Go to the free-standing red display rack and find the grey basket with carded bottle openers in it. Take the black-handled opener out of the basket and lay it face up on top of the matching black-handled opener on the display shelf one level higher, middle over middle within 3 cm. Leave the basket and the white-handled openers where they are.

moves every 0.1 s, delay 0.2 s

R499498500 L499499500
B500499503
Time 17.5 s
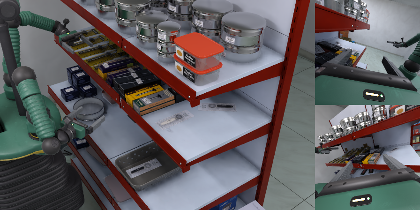C536 R425761600548507587587505452110e360710594 L394752734568515428427498431110e307706727

B499498511
B499496521
R498499500 B499495531
B498493541
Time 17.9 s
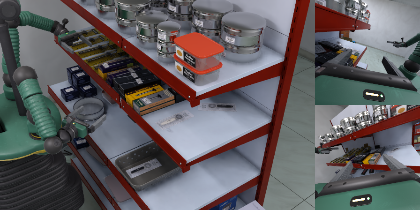C536 R427761603545507589589505455110e362710595 L392752736570515430430498429110e305706726

L499499500 B497491550
B497489558
B498488565
B498488570
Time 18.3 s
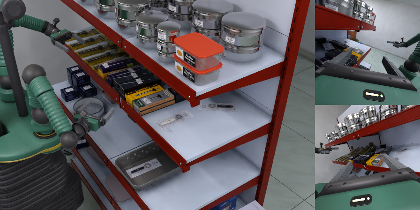C536 R435761617531507595595505468110e372710599 L381752743580515442441498419110e297706720

B497487574
B497486577
B497486578
B497486578
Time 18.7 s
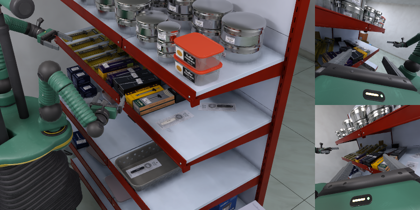C536 R445761640509507599599505491110e387710608 L362752750591515461461498408110e286706709

B497487576
B497487572
B497488567
B497489561
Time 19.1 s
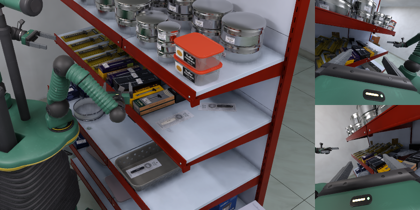C536 R448761664486507599599505514110e399710621 L342752753597515483483498401110e277706695

B498491554
B498492546
B498493536
B499495526
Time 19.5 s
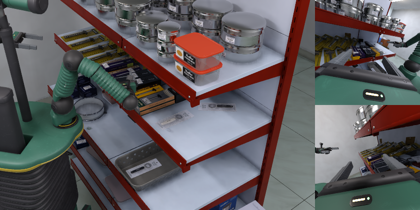C536 R447761683469507595595505531110e406710631 L328752752599515500500498400110e273706684

B499497516
hold
hold
hold
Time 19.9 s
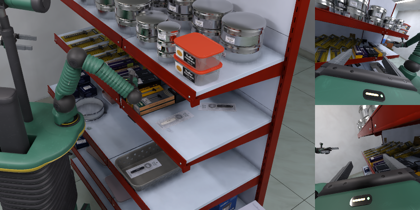C536 R446761688464507593593505536110e407710635 L323752751599515505506498400110e272706680

hold
hold
hold
hold
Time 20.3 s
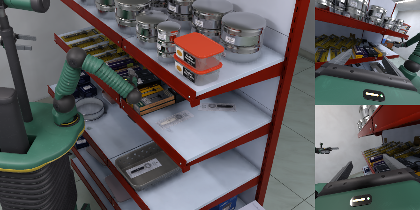C536 R446761688464507593593505535110e407710635 L323752752599515505506498400110e272706681

hold
R498500499
R495510501498501500500
R491522503496502501494e501500505
R488534504495503501500
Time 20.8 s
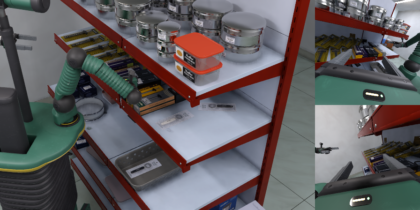C536 R445763688465508593594505535110e407710635 L323752751599515505506498400110e272706681

R486544505493504501495
R485550505492505502500
R486553504491506502495e511504501
R488554503490507501500
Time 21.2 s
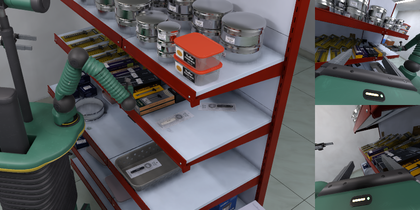C536 R440781691470515594595511528099e410711635 L323752752599515505506498400110e272707680

R490555502490508501493
R493555501490508502500
R496555500489509502492
R500556498488511502500
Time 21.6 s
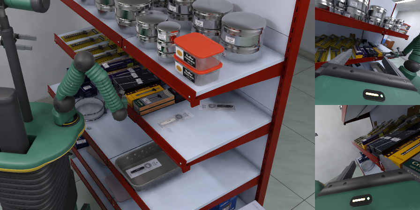C536 R436805692480526594597516516087e418716633 L323752752599515505506498400110e272706681

R504556496488512502491
R509554494489513502500e522522485
R514552492489515502490
R518548490488516502500
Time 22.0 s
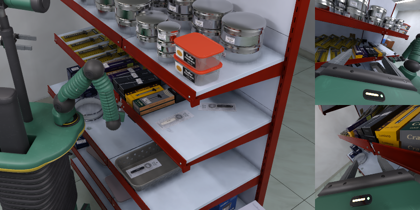C536 R438830691495540592598521496070e428725627 L323752752599515505506498400110e272707681

R521544489488516502490
R523541488488515502500
R525538487489515502500
R525535487489516503500
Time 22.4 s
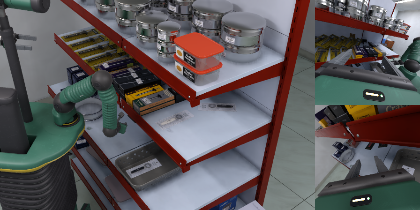C536 R447850687513554583593522471050e436735623 L323752751599515505506498400110e272707680

R524534487489515503500
R523532488490514503500
R522531489491514502500
R520532490491514501500
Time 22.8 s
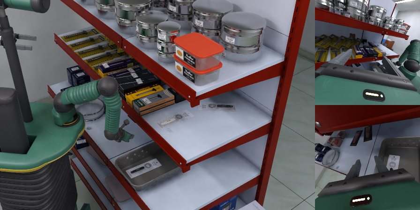C536 R457865682527566570584520449050e442743624 L323752751599515505506498400110e272707680

R519534490492513500500
R517538490492513500500
R515541491493514498500e520538516
R512542492494514496500e519545516
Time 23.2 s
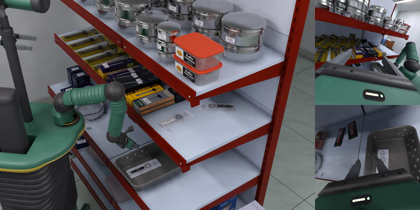C536 R465881678537574556572515432050e450754629 L323752751599515505506498400110e272707680

R510541492494513496500e515546515
R507539493495511495500
R504536494496510494500
R502529496497509494500
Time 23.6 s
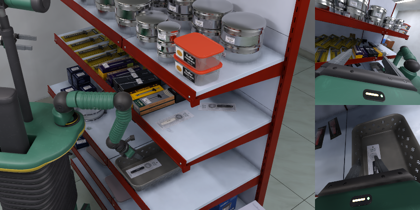C536 R469900675550576542559506419050e456773634 L323752751599515505506498400110e272706681

R502521497498507495500
R501511499
hold
R499498499
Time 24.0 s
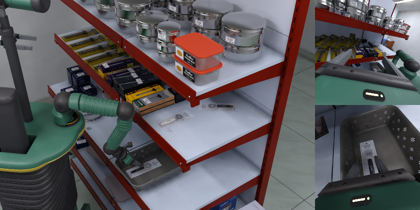C536 R470910674558574534551500414050e457787637 L323752752599515505506498400110e272706681

hold
hold
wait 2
R500497499
hold
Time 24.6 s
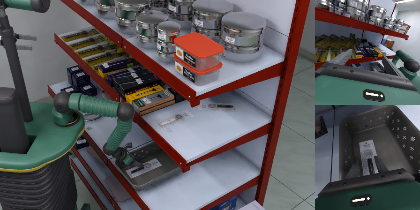C536 R470910674558574534551500414050e457787637 L323752752599515505506498400110e272706681

R499497500
hold
hold
R501503499
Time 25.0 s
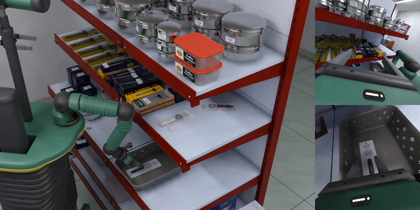C536 R470910674558574534551500414050e457787637 L323752751599515505506498400110e272706681

R504509499
R506515500500499500500
R506517501
R504514501
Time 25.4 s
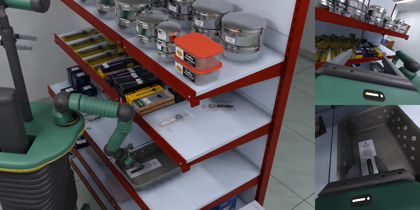C536 R472914674558574535551500414050e457790638 L323752751599515505506498400110e272706681

R503509501
hold
R499500500
hold
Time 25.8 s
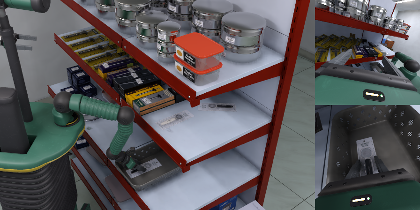C536 R474919674558574535552500414050e456794639 L323752752599515505506498400110e272706681

R499498500500500500474
hold
hold
hold
hold
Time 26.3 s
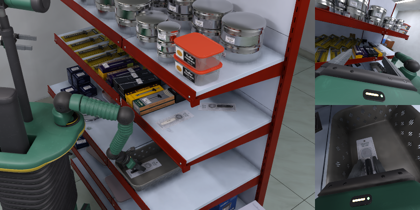C536 R474919674557574535552500414028e456794639 L323752752599515505506498400110e272706681

hold
R499494499e500496495
R498488499
R497479498
R497470497
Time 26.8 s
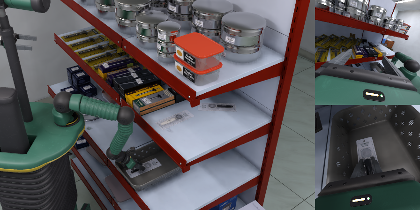C536 R474918674557574535552500414028e457793638 L323752752599515505506498400110e272707681

R497468497
R498472498
R499481499
R499491499
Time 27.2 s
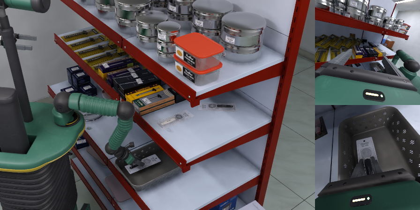C536 R473907673557574535552500414028e457781637 L323752752599515505506498400110e272707681

hold
hold
hold
R499488493501499499500
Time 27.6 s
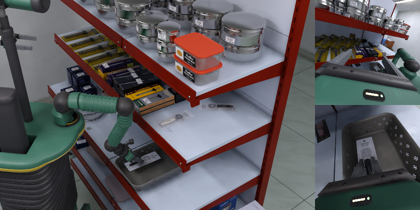C536 R473903673557574535552500414028e457779637 L323752751599515505506498400110e272706681

R499478485501498498500
R498469476501497497500e492474476
R496464468502498497500e488470471
R493463461502498497500e485467470
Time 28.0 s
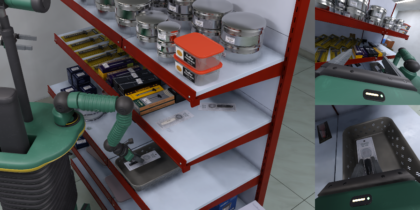C536 R472896668558573536554499416028e455772632 L323752752599515505506498400110e272706681

R490465457501498498500e482466472
R489468456501498499500e479467472
R488469456e476467474
R488468455
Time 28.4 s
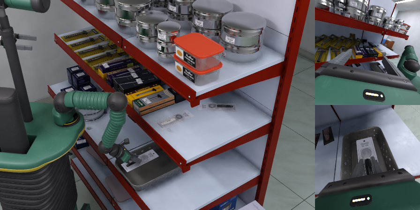C536 R469881650559570539556499417028e448758619 L323752751599515505506498400110e272706681

R488467456e479466492
R490464458500500501500e481465503
R492461462e478464505
R495458464
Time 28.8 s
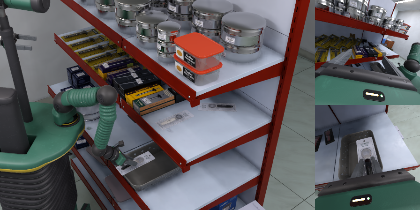C536 R464868632559571540556500417028e438743615 L323752751599515505506498400110e272707681

R497456466
R499454468499499500500
R502453470
R506452473
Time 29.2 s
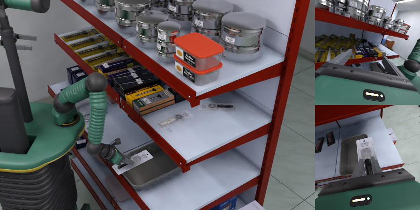C536 R463849617558571539556499417028e426728618 L323752751599515505506498400110e272707680

R510451474
R515451476
R519453479
R525455482500501499500
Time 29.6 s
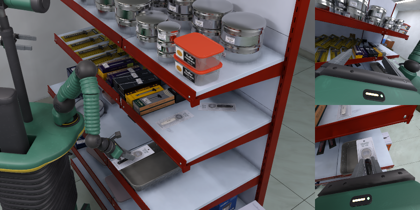C536 R467829606558572539557499418028e417718625 L323752751599515505506498400110e272707680

R532458485
R539464489
R545471494500501499500
R550479499500502499500
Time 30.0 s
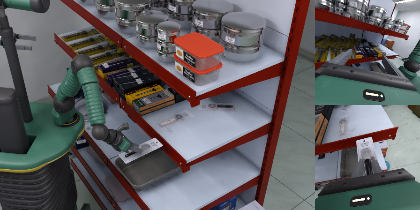C536 R480812599558572539556499417028e415715629 L323752751599515505506498400110e272707680

R553486503500502499500
R554491507500503499500
R554496510
R554499513501502499500e521515499
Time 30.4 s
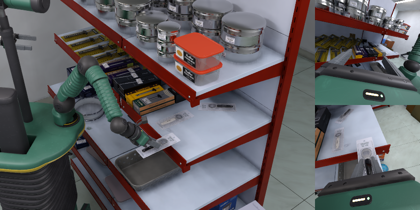C536 R502805600559572538554500416028e422719630 L323752751599515505506498400110e272707681

R553501515501503499500
R551502516
R551504518500503498500
R550505520501504498500
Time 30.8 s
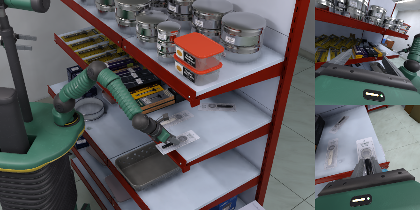C536 R525806606559572537552501415028e432727631 L323752751599515505506498400110e272706681

R549505522501504498500
R548505525501503498500
R547505527501504498500
R545504530501504498500
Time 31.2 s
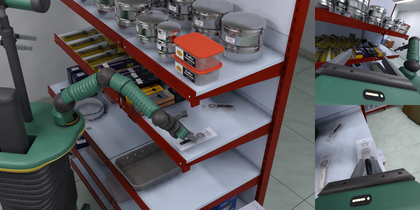C536 R546808615562570535549501413028e442737633 L323752751599515505506498400110e272706681

R543502533501504497500
R540500536501505496500
R537499539501506496500
R532498543501506497500
